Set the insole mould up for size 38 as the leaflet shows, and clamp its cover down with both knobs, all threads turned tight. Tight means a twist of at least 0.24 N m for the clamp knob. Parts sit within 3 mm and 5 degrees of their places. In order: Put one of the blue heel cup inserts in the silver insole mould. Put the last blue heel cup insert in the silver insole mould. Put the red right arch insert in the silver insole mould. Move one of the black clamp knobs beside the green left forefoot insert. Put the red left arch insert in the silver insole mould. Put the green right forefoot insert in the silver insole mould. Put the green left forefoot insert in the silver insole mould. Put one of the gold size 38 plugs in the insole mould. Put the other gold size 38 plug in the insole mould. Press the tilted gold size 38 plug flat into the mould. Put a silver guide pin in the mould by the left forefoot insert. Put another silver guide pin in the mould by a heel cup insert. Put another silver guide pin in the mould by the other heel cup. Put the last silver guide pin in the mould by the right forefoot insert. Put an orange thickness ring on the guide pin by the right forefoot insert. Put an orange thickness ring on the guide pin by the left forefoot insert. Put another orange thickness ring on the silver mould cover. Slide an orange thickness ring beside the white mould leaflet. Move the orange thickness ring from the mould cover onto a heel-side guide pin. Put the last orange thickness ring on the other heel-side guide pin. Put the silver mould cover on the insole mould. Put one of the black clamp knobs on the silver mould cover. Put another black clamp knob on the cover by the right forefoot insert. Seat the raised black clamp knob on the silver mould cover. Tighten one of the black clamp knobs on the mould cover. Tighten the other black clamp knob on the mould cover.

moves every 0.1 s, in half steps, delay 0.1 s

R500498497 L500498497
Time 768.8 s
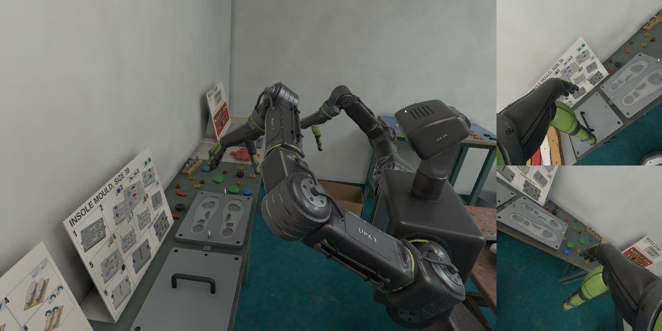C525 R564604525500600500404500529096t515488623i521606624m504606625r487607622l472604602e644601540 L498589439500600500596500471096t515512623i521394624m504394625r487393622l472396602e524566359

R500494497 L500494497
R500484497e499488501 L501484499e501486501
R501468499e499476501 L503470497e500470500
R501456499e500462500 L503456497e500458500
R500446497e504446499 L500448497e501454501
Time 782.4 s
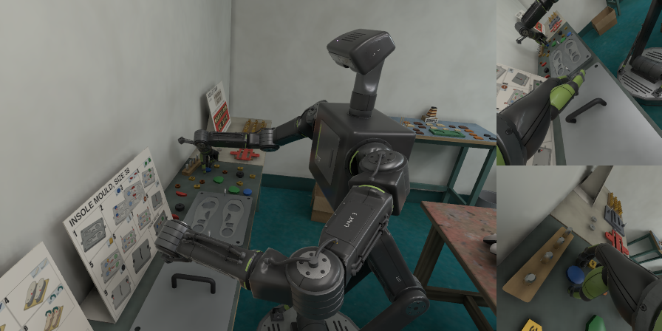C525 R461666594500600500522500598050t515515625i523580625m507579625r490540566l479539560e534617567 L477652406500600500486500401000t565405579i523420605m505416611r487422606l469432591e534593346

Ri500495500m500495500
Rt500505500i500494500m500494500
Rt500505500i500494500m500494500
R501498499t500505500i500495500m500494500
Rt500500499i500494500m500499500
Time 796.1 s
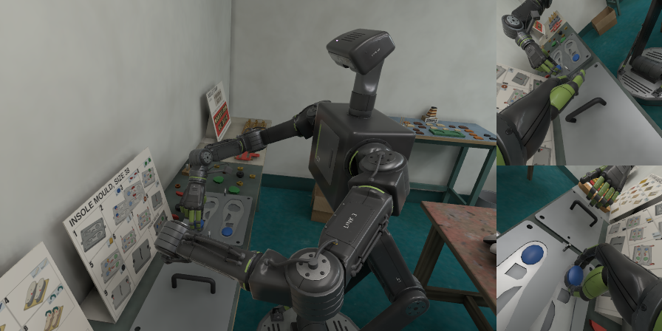C525 R467659474500600500486500401042t515517625i524574626m506574626r491541562l479539556e518614553 L477652405500600500486500401000t565405579i523420605m505416611r487422606l469432591e534593345

hold
hold
hold
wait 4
R503498503
hold
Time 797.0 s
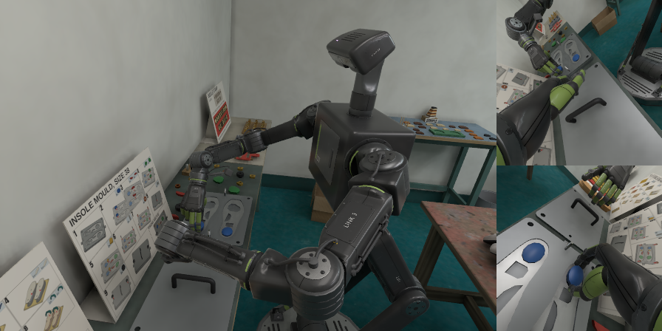C525 R467660474500600500486500401042t515517625i524574626m506574626r491541562l479539556e518614553 L477652405500600500486500401000t565405579i523420605m505416611r487422606l469432591e534593345

hold
hold
R500500503500502500500
R497502503500504500500
R499504501
hold
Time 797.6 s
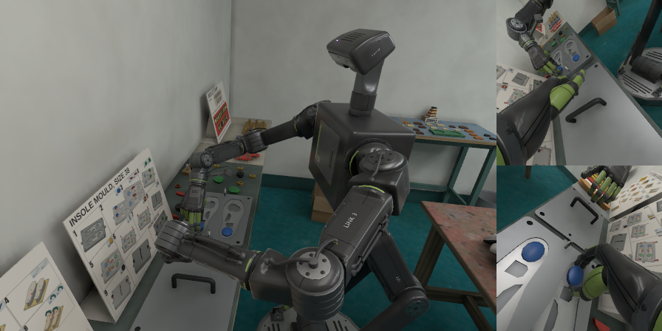C525 R467661474500600500484500401042t515517625i524574626m506574626r491541562l479539556e519614554 L477652405500600500486500401000t565405579i523420605m505416611r487422606l469432591e534593345

R503500500
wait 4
R501494501
R501494499
R501496499
R503502500
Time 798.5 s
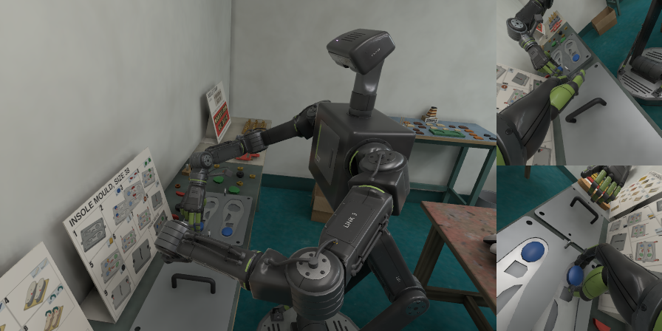C525 R467661474500600500484500401042t515517625i524574626m506574626r491541562l479539556e519614553 L477652405500600500486500401000t565405579i523420605m505416611r487422606l469432591e534593345

R501502501
hold
hold
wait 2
R501496499
R501494499
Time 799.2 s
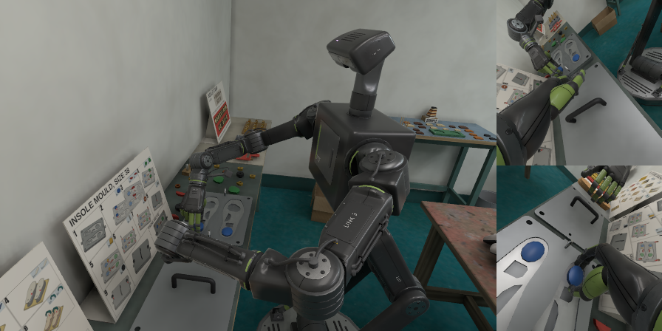C525 R467661474500600500484500401042t515517625i524574626m506574626r491541562l479539556e519615553 L477652405500600500486500401000t565405579i523420605m505416611r487422606l469432591e534593345

R501496499
R500500500
hold
hold
R503500500
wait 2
